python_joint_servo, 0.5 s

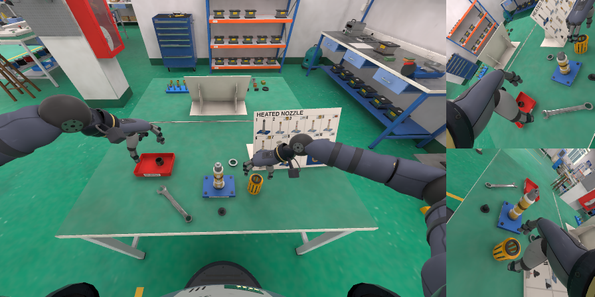R joints 66 52 -87 102 93 -45 -35, 487 -145 125, 0 1 -100, 26 97 1, 80, tips 15 -1 125, 23 94 126, 6 94 125, -10 40 66, -21 39 60. L joints 84 74 -77 127 77 -63 26, 466 239 309, 0 0 -100, -87 49 0, 80, tips 15 1 125, 24 -94 126, 6 -94 125, -10 -41 67, -21 -39 60. Torso joints 775. Base. Head 0 48. Camera 129 0 685, 67 0 -74, 0 -100 0
right.servo_j([1.158, 0.913, -1.512, 1.777, 1.630, -0.790, -0.605])
right.gripper.move(0.080)
right.move_thumb(0.015, -0.001, 0.125)
right.move_index(0.023, 0.094, 0.126)
right.move_middle(0.006, 0.094, 0.125)
right.move_ring(-0.010, 0.040, 0.066)
right.move_little(-0.021, 0.039, 0.060)
left.servo_j([1.465, 1.290, -1.349, 2.211, 1.350, -1.096, 0.456])
left.gripper.move(0.080)
left.move_thumb(0.015, 0.001, 0.125)
left.move_index(0.024, -0.094, 0.126)
left.move_middle(0.006, -0.094, 0.125)
left.move_ring(-0.010, -0.041, 0.067)
left.move_little(-0.021, -0.039, 0.060)
torso.move(0.775)
base.move(0.000, 0.000, 0.000)
head.move(0.001, 0.837)

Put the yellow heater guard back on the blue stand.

right.servo_j([1.116, 0.888, -1.553, 1.722, 1.626, -0.723, -0.654])
right.gripper.move(0.070)
right.move_thumb(0.015, 0.001, 0.124)
right.move_index(0.023, 0.093, 0.125)
right.move_middle(0.006, 0.092, 0.125)
left.move_middle(0.006, -0.095, 0.125)
left.move_little(-0.021, -0.039, 0.059)
